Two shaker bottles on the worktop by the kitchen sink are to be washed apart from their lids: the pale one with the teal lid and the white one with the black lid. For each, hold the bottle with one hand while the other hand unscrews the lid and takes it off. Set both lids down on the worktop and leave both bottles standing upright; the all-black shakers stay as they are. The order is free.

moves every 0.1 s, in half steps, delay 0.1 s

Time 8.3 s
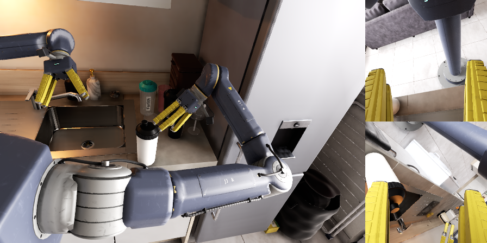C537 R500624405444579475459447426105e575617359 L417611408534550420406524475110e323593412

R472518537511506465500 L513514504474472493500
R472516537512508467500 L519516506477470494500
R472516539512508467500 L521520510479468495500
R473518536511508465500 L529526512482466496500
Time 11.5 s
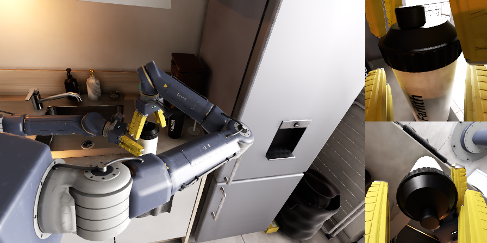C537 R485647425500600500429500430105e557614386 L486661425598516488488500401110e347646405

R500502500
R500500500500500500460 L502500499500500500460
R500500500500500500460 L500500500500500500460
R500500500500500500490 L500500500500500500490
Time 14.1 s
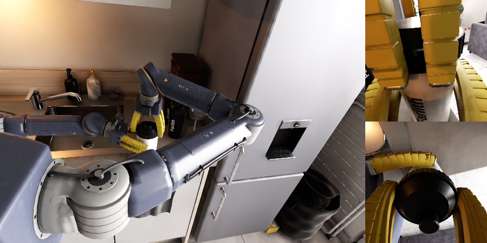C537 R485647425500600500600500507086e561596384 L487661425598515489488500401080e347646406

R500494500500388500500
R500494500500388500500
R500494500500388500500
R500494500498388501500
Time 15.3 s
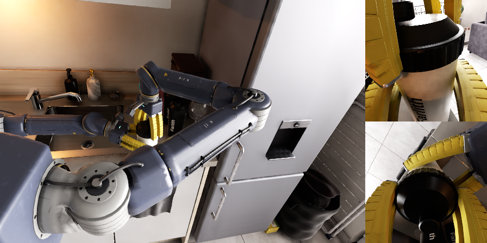C537 R485645425500600500416500554086e560581383 L487661425598516488488500401080e347645406

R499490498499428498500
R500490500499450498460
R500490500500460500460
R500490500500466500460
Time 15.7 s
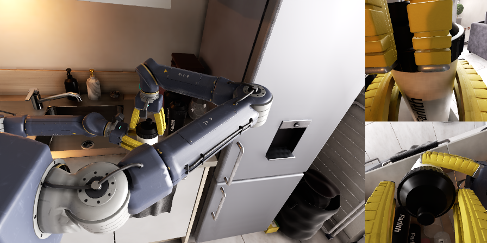C537 R485643425500600500401500513091e560578382 L487661425598516488488500401080e347646406

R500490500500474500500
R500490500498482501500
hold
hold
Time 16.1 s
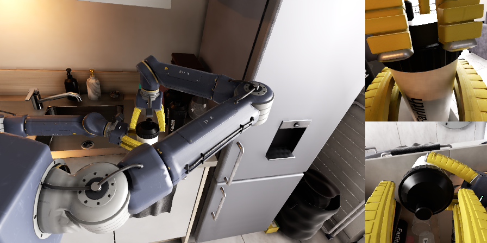C537 R485641425500600500400500498091e560577382 L487661425598516488488500401080e347646406

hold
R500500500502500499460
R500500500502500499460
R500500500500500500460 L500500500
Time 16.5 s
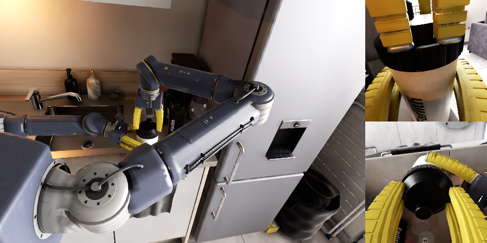C537 R485641425500600500400500499065e560577382 L487661425598515488488500401080e347646405

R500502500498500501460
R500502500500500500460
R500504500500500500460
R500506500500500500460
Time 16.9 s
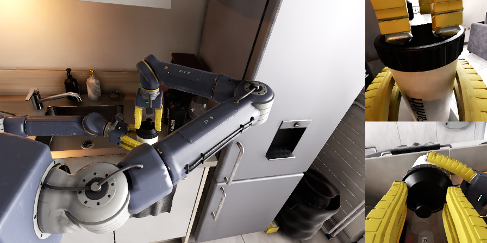C537 R485640425500600500400500498058e560576382 L487661425598515488488500401080e347646405

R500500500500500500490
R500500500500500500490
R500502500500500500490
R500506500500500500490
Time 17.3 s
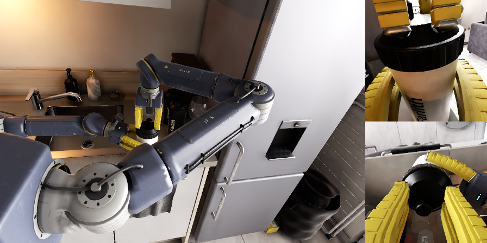C537 R485640425500600500400500498054e560576382 L487661425598515488488500401080e347646405

R500506500500500500490
R500506500500500500540
R500506500500500500540
R500504500500500500540
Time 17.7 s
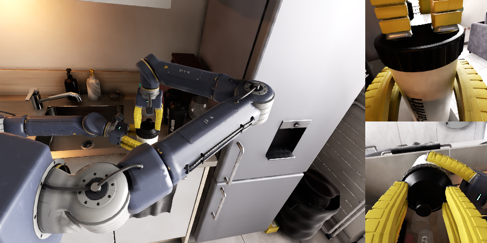C537 R485640425500600501400500498063e560576382 L487661425598515488488500401080e347646405

R500502500500500500540
R500500500500500500530
hold
hold
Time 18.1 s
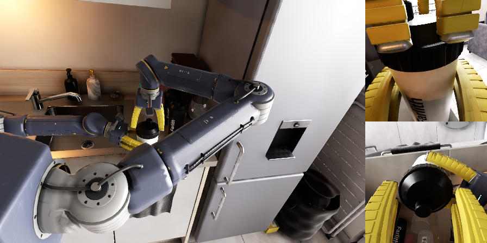C537 R485640425500600500400500498093e560576382 L487661425598516488488500401080e347646406

hold
hold
hold
R500514500
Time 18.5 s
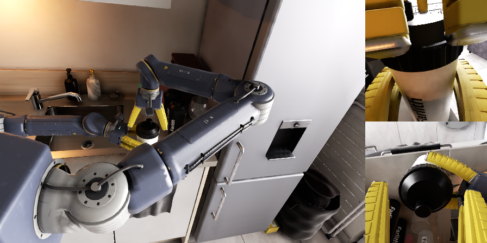C537 R485640425500600500400500498105e560576382 L487661425598516488488500401080e347646406

R500534500498502501500
R500538500498502501460
R500524500500500500460
R500508500502500499460
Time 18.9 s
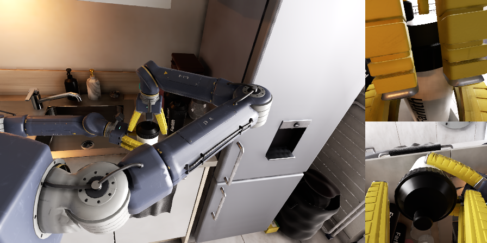C537 R485646425500600500400500499105e560580383 L487661425598516488488500401080e347646406

R500500500500500500500
hold
R500500500500500500460
R500500500500500500460
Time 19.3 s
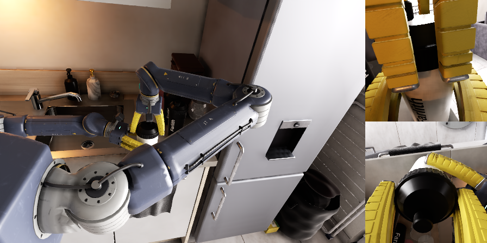C537 R485647425500600500400500499087e560580383 L487661425598516488488500401080e347646406

R500500500500500500490
R500498500500500500490
R500498500500500500490
hold
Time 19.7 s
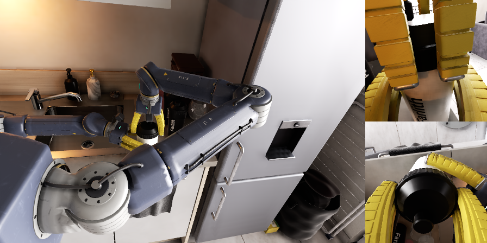C537 R485647425500600500400500499086e560580383 L487661425598516488488500401080e347646406

hold
R500496500
R500492500
R498488501
R498484501
R500484500
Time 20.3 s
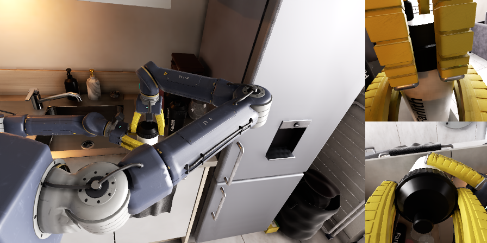C537 R485645425500600500400500499086e560579383 L487661425598516488488500401080e347646406

R502488499
R500490500
R500490500
R500492500
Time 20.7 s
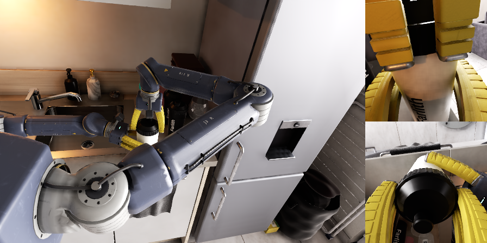C537 R485642425500600500400500499086e560577382 L487661425598516488488500401080e347646405

hold
hold
hold
L500500500500500500528
hold
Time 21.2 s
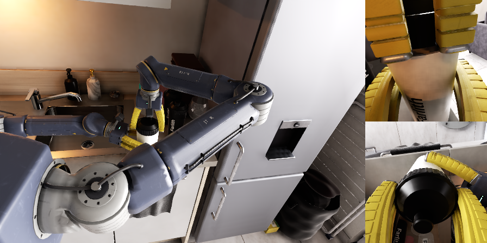C537 R485642425500600500400500499086e560577382 L487661425598516488488500401080e347646405

hold
hold
hold
hold
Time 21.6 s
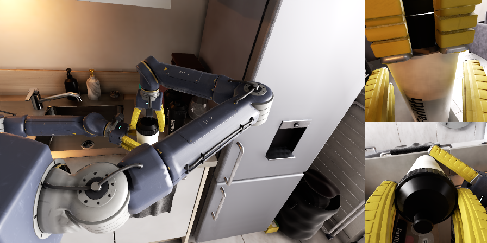C537 R485642425500600500400500499086e560577382 L487661425598516488488500401110e347646405

hold
hold
R507490501500502500500 L494498501
R518476504500506500500 L484496504
R540468513500516500500 L468494512500496500500
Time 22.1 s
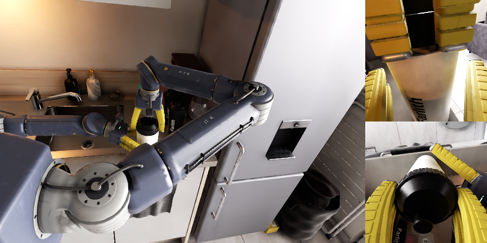C537 R486640426500600500400500500086e561576381 L486661425598516488488500401110e345646405

R570474523499528498500 L451494523501490502500
R590484528499536498500 L438492536499482503500
R596492530502540499500 L434490551499472503500
R596498530502540499500 L440490564499466503500
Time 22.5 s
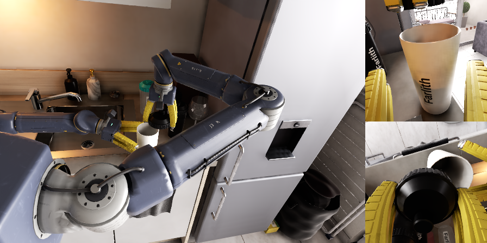C537 R502635430499600500402500521086e567577372 L475659431599517498499500400110e333639406

R594502531501538497500 L454490573499466503500
R591508530501538497500 L468490579499466503500
R583512527499540498500 L481488586499464503500
R578518526500540500500 L492486594499464503496
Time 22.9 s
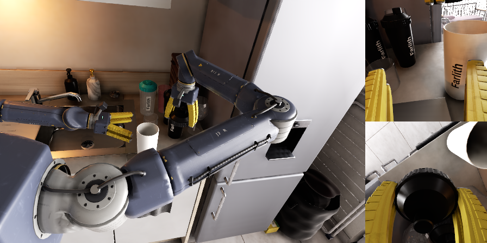C537 R522636437500600500413500549086e572580366 L466657447595519524524499403110e330623411

R569524526502538499500 L499490599500464500500
R559530524501538497500 L502494602500464500500
R550534519501538497500 L501498603500462500500
R542540517502538499500 L496500603502462499500
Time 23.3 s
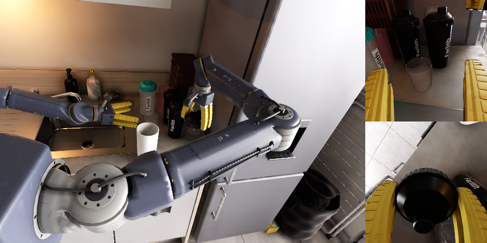C537 R536642442500600499431500572086e573583364 L465655469586519547548499412106e340612415

R532548515502538499500 L493504602502462499500
R522554516500538500500 L493508600502464499500
R514560515500538500500 L492508596502466499500
R510566511502538499500 L493508580503470501500
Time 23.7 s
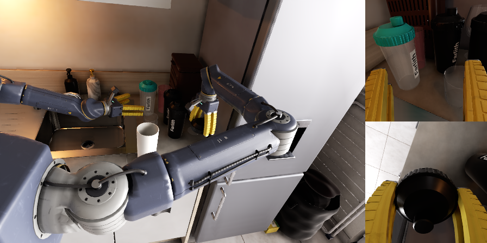C537 R542652445500600499454501589086e573589366 L464656491571517568570499428106e351613416

R509570509502538499500 L495506556503478501500
R509578509503538501500 L497506533502486499500
R505590506503536501500e496532509 L500504513
R503592501500528500500
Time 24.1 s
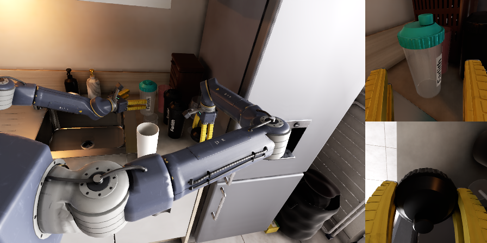C537 R544669447500600500481500598086e572596368 L462657501561515578579500438106e357614416

R500580500500516500500
R500560500502508499500
R500538500
R500520500
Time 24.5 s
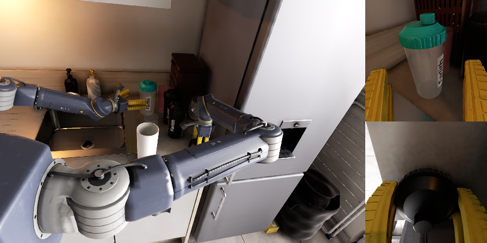C537 R544685447501600500493500600086e571601370 L463657501561515578579500439106e358614416

R500510500
R500504500500500500517
R500502500
hold
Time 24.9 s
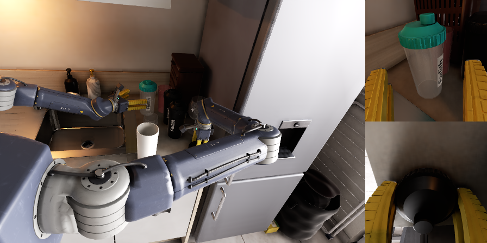C537 R544687447501600500493500600086e571602370 L463657501561515578579500439106e358614416

hold
hold
hold
hold
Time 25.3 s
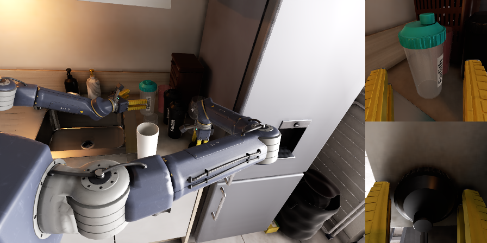C537 R544687448501600500493500600105e571602370 L463657501561515578579500439106e358614416

hold
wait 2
R500482500 L509504509500494500500
R498462501500502500500 L520508521500488500500
R494434501501506502500 L536514540500484500500
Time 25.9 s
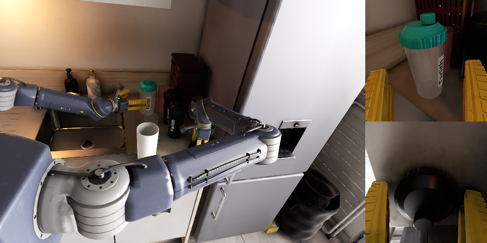C537 R544684448501600500493500600106e571600369 L464657503559515580581500441106e362615416

R487414497500510500500 L543516559500482500500
R481404498498516501500 L543516559500486500500
R475404499498520501500 L534512550
R468404498500526500500 L521506537500496500500
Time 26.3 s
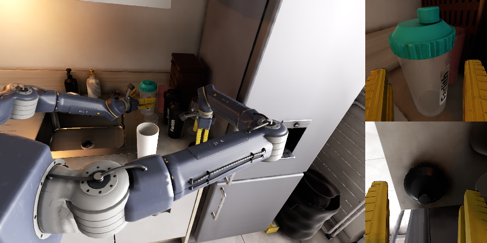C537 R541666447500600500502500600105e572593368 L472660514550515585586500449106e383621411

R463404498500530500500 L511504521500498500460
R461408498498532501500 L505502509500498500460
R458412497498532501500 L502502504500500500460
R458418497500534500500 L501500502501500502460
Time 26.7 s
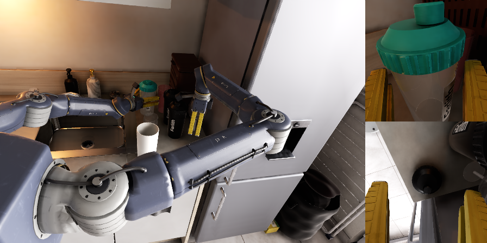C537 R533645447500600500524500597105e571586369 L475661518549515586587499450098e389623409

R461428498500534500500 L500500500500500500460
R468446498498526501500 L500500500500500500460
R478464500498520501500 L500500500500500500490
R489482501500532500500 L500500500500500500490
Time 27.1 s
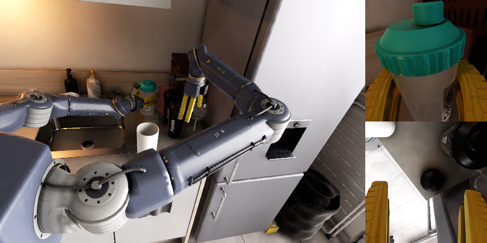C537 R526631446500600501545500589105e568581372 L475661518550515585586500450080e389623409

R496496500500550500500 L500500500500500500490
R500502500498574501500
R500500500500596500500
R500500500500606500500e501506502
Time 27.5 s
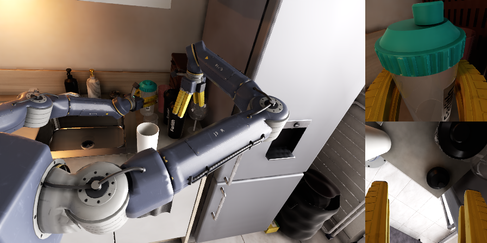C537 R525630446500600500580500561105e568583373 L475661518550515585586500450080e389623409

R500500500500606500500 L500498500
R500500500500606500500 L500490500
R500502500500606500500 L500482500
R500502500500606500500 L500476500
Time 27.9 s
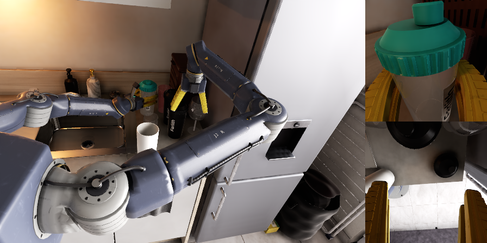C537 R525630446500600500599500486105e568585373 L475660518550515586587500450080e388621410

R500500500500608500500 L500474500
R500500500500606500500 L500482500
R500500500500606500500
R500500500500606500500
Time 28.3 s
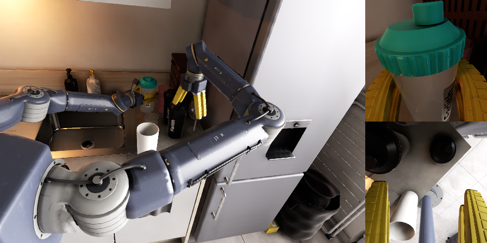C537 R525630446500600500559500419105e568589374 L475656518550515585587500450080e387618411

R500500500500604500500
R500500500500586500500
R500500500500562500500
R500500500500534500500
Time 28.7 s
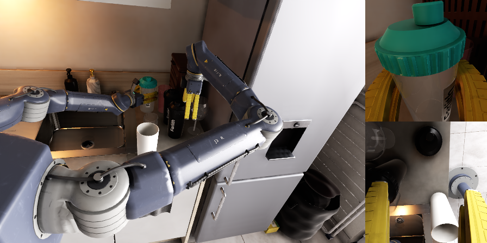C537 R525630446500600500493500400105e568592375 L475656518550515585587500450080e387619411

R500500500
hold
hold
R482496505500506500500 L492498488500502500500
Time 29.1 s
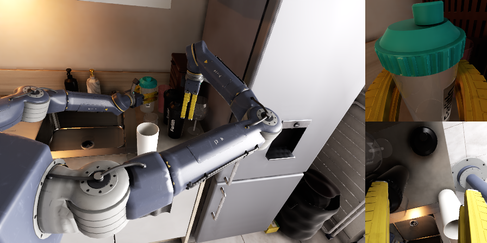C537 R525630446500600500484500401105e568592375 L475656518550515585587500450080e387619411

R460492509500514500500 L483496475500506500500
R432486516500522500500 L468494458500514500500
R412484522500528500500 L459494438500520500500e388472523
R401484526500532500500 L457494419500524500500
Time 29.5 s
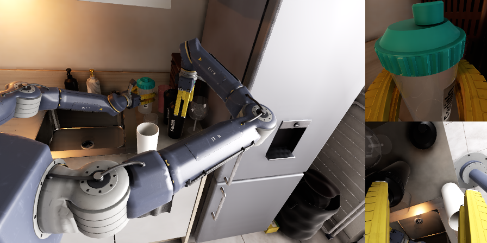C537 R514628449500600500472500404105e561592383 L470655511555515582583500445080e370614415

R400486524500534500500 L461494405500526500500
R399490522500534500500 L471494398500526500500
R397494523500532500500e435490558 L479496396500524500500
R398496525500532500500e432490557 L490498397500522500500
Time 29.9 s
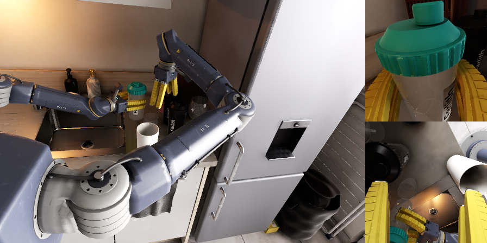C537 R492625454500600500449500414105e548591397 L463654491568516572573500431080e348611416

R400496524500532500500 L500498394500520500500
R403500520501530502500 L508500402500518500500
R411502518501526502500 L510500414500516500500
R433502514501520502500 L512502436500512500500
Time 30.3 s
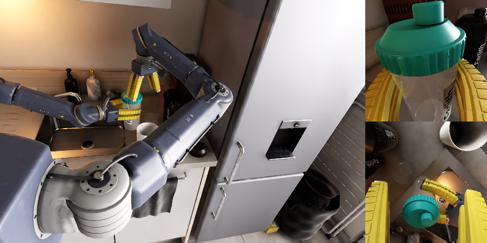C537 R471625459500600500430500428105e532591408 L463654469577516562563500422080e339610415

R456504511500512500500 L509502460500508500500
R480502505500506500500 L505500479
R494500501
L502500499
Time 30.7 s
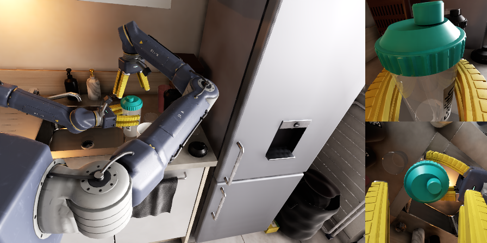C537 R463625461500600500424500435105e527592410 L464654462580516558559500419080e338611415

hold
hold
hold
R498518501
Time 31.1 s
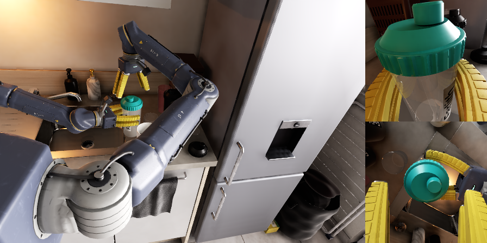C537 R463625461500600500425500434105e528592410 L464654462580516558559500419080e339611415

R498540501
R498556501
R500558500
R500546500
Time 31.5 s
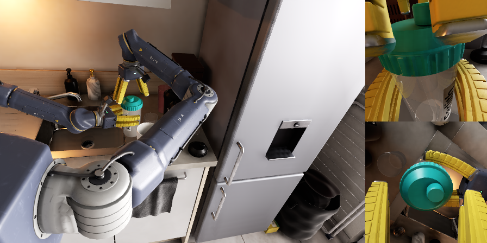C537 R462636461500600500425500434105e528599410 L464654462580516558559500419080e339611415

R500528500500500500460
R500514500500500500460
R500506500500500500460
R500502500
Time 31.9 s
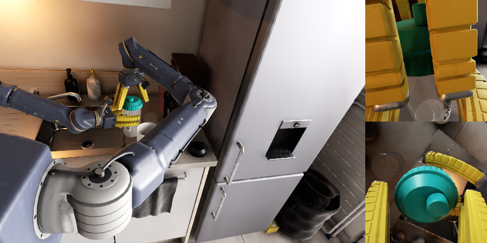C537 R462640461500600500425500434101e528602410 L464654462580516558559500419080e339611415

R500500500500500500460
R500500500500500500460
R500500500500500500490
R500498500500500500490
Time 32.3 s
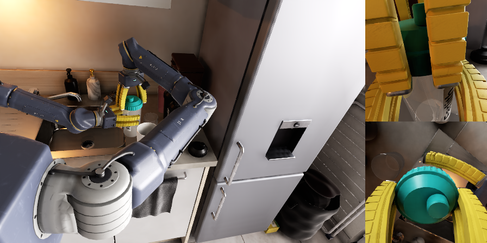C537 R462640461500600500425500434086e528603410 L464654462580516558559500419080e339611415

R500498500500500500490
hold
hold
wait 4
R500496500500490500500
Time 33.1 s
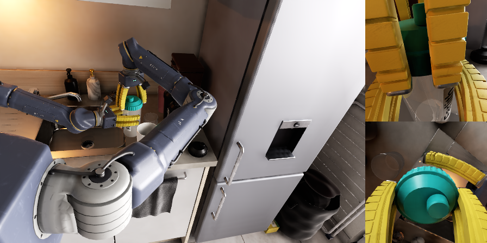C537 R462640461500600500425500434086e528603410 L464654462580516558559500419080e339611415

R500496500500470500500
R501498497500440500500
R502496499501406497500
R500496500501386497500
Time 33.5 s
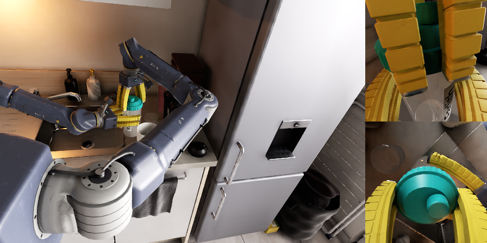C537 R463640461500600500454500411086e529600409 L465654462578515561561500421080e340611415

R500496500501382497500
R500494500502386499500
R501494502502388499500
R501494502501388497500
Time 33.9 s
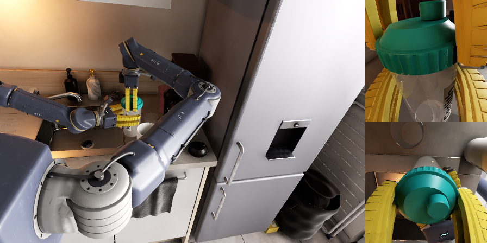C537 R462640461499600500537500407086e530592409 L464654462580515559559500419080e339611415

R501496502501388497500
R501496502502388499500e499476498 Le501494502
R501494502502388499500
R502494504502388499500
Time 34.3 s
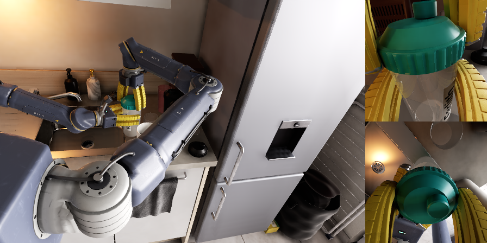C537 R463640461499600500594500465086e531587408 L464654462580515559559500420080e339611415

R499494503501388497500
R499492503501388497500
R499492503502388499500
R499492503502388499500
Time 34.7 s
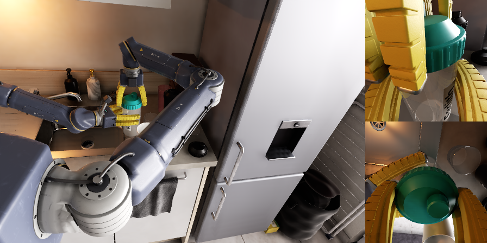C537 R463639461500600500589500545086e531581407 L464653462580515559559499420080e338611415

R499492503502388499500
R497492504502388499500
R497490504502388499500
R496490502502388499500
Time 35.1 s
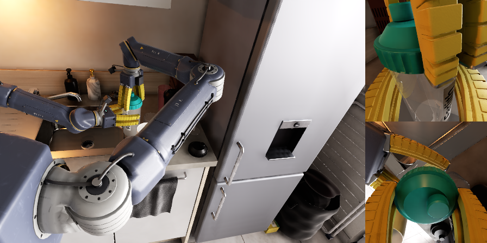C537 R463639461500600500527501596086e530577407 L464653462580515559559500420080e338611415

R496490502502388499500
R496490502502388499500
R496490502502388499500
R496488500502388499500
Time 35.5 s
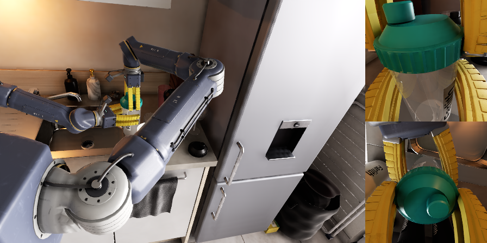C537 R463639461500600500447500585086e529572406 L464653462580514559559500420080e338611415

R496488500500388500500
R497488499500404500500
R500492500500432500500
R500490500500454500500
